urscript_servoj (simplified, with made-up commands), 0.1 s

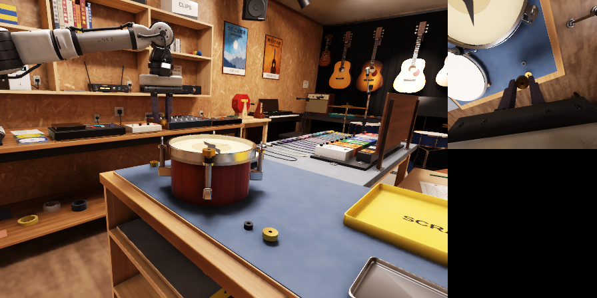R joints -62 101 80 82 -99 -101 -101, 776 199 175, 1 0 -100, -98 17 -1, 25. Torso joints 585. Base. Camera 402 -427 263, 69 68 -24, 71 -70 5
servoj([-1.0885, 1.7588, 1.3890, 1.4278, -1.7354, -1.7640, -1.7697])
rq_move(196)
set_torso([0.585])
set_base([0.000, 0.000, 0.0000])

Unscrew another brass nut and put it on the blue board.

servoj([-1.1971, 1.6997, 1.3932, 1.5281, -1.6991, -1.7429, -1.3631])
rq_move(254)
set_base([0.000, 0.000, 0.0001])
